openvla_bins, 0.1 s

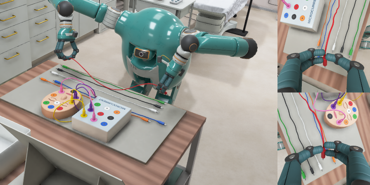R -333 -152 1641, 2 99 12, -68 10 -72, 2, tips 0 -10 130, 12 8 128, -12 10 131. L 90 -8 1480, -48 79 38, 24 -29 93, 2, tips 0 12 130, 12 -5 129, -12 -8 132. Base. Camera 912, 9 -84 -53

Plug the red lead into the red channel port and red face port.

125 129 111 116 134 122 0 128 128 128 128 128 128 128 128 128 118 124 115 130 118 137 0 128 128 128 128 128 128 128 128 128 128 128 128
